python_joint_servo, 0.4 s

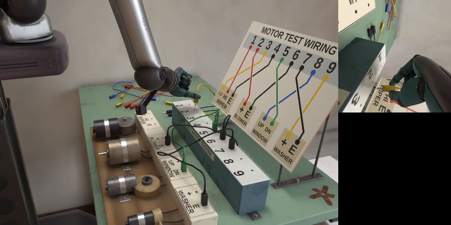R joints 54 60 14 110 -95 -54 -55, 510 -135 133, 85 -2 -53, 3 100 1, 1, tips 9 34 124, 17 55 126, 6 45 64, -10 43 57, -22 42 51. Torso joints 799. Base. Camera 148 -930 489, 30 85 -43, 94 -33 0
arm.servo_j([0.936, 1.044, 0.243, 1.912, -1.654, -0.936, -0.969])
arm.gripper.move(0.001)
arm.move_thumb(0.009, 0.034, 0.124)
arm.move_index(0.017, 0.055, 0.126)
arm.move_middle(0.006, 0.045, 0.064)
arm.move_ring(-0.010, 0.043, 0.057)
arm.move_little(-0.022, 0.042, 0.051)
torso.move(0.799)
base.move(0.000, 0.000, 0.000)

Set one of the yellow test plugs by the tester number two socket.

arm.servo_j([0.967, 1.150, 0.259, 1.828, -1.720, -1.040, -0.861])
arm.gripper.move(0.000)
arm.move_thumb(0.013, 0.045, 0.122)
arm.move_index(0.018, 0.045, 0.123)
arm.move_middle(0.007, 0.045, 0.064)
arm.move_little(-0.021, 0.042, 0.051)
